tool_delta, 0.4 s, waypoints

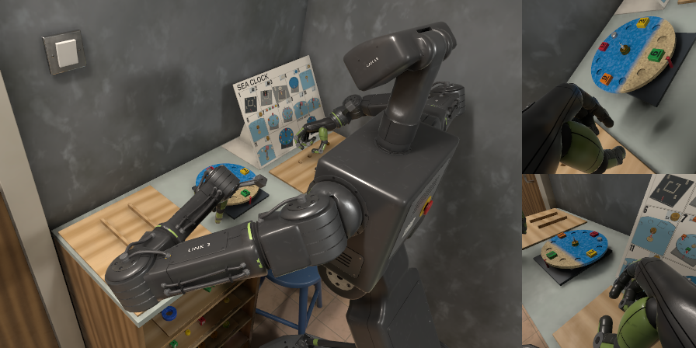R 226 768 1134, -23 76 -60, -96 -9 26, 13, tips 17 27 107, 17 67 108, 6 43 74, -10 40 66, -21 39 60. L -50 789 835, 1 100 1, 32 1 -95, 15, tips 15 -25 125, 15 -68 125, 7 -43 73, -10 -41 66, -21 -39 59. Base. Camera 864, 6 61 79, 100 -9 0

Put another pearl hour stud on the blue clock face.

R500500500500500500501t500500500i501500500m499500500r500500500l500500500 L482556529499500501499t500500500i500499500m500500500r500500499l500500500 B500500500
